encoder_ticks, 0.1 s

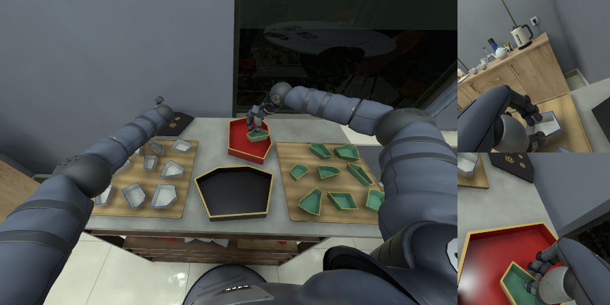R joints 81 51 -89 84 79 -55 12, 624 -278 882, -13 -5 -99, 91 38 -14, 0, tips 15 40 124, 23 54 125, 5 53 125, -10 43 56, -22 42 51. L joints 74 3 -84 35 24 -99 122, 719 223 868, 22 27 -94, -6 -95 -29, 14, tips 15 -32 124, 24 -61 125, 6 -62 125, -10 -40 66, -21 -39 60. Torso joints 662. Base. Head -16 49. Camera 125 -21 1370, 63 -18 -75, -27 -96 0
2967,2631,1039,3000,2947,1422,2187,0,15,40,124,23,54,125,5,53,125,-10,43,56,-22,42,51,2893,2080,1096,2450,2325,925,3433,14,15,-32,124,24,-61,125,6,-62,125,-10,-40,66,-21,-39,60,662,0,0,2048,1871,2605

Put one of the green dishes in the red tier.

2989,2601,1007,2996,2886,1410,2347,0,16,53,119,22,47,122,5,46,122,-10,43,56,-22,42,51,2894,2081,1096,2451,2325,924,3432,14,15,-32,124,24,-61,125,7,-62,125,-10,-40,66,-21,-39,60,661,0,0,2048,1871,2604
